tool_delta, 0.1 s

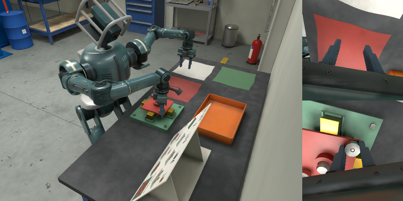R 53 737 932, 1 100 -1, -6 -1 -100, 29. L 226 707 1378, -4 100 -7, 87 0 -49, 50. Base. Camera 819, 0 58 81, 100 1 0

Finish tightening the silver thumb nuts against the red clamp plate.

R501499500500500513471 L500500500 B500500500
